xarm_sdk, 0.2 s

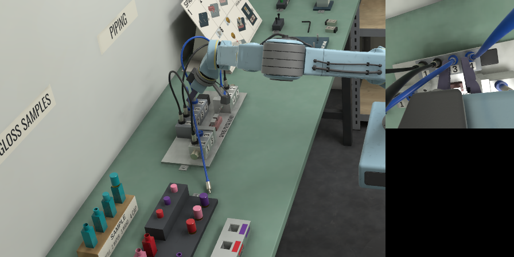R 709 35 896, 60 -2 -80, -2 -100 0, 21. Base. Camera -4 1584 1901, 35 -76 -55, -93 -33 -15
arm.set_servo_cartesian([708.9, 35.3, 896.4, 179.7, -36.9, -1.2])
arm.set_gripper_position(242)
base.move(0.0, 0.0, 0.0)

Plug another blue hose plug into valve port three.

arm.set_servo_cartesian([704.8, 36.0, 901.4, 180.2, -36.6, -2.0])
